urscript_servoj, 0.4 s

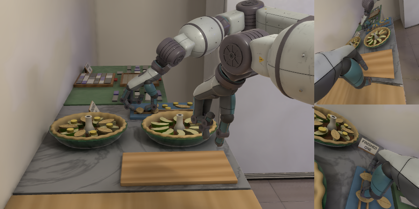R joints 141 64 -117 106 60 -57 65, 799 -387 21, -1 0 -100, 98 -20 -1, 20, tips 24 30 133, 25 87 135, 9 54 93. L joints 146 65 -104 122 104 -52 -7, 637 180 146, 0 0 -100, -49 87 0, 14, tips 21 -34 153, 23 -83 155, 8 -54 93. Torso joints 292. Camera 825 1078 513, -6 -95 -30, -100 6 0
servoj([2.4673, 1.1212, -2.0366, 1.8439, 1.0389, -0.9872, 1.1347]) # right
rq_move(211) # right
set_thumb([0.024, 0.030, 0.133]) # right
set_index([0.025, 0.087, 0.135]) # right
set_middle([0.009, 0.054, 0.093]) # right
servoj([2.5425, 1.1428, -1.8207, 2.1207, 1.8069, -0.9132, -0.1259]) # left
rq_move(225) # left
set_thumb([0.021, -0.034, 0.153]) # left
set_index([0.023, -0.083, 0.155]) # left
set_middle([0.008, -0.054, 0.093]) # left
set_torso([0.292])

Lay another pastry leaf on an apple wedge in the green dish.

servoj([2.4674, 1.1232, -2.0375, 1.8458, 1.0363, -0.9851, 1.1366]) # right
rq_move(224) # right
set_thumb([0.024, 0.035, 0.133]) # right
set_index([0.026, 0.082, 0.135]) # right
set_middle([0.008, 0.054, 0.093]) # right
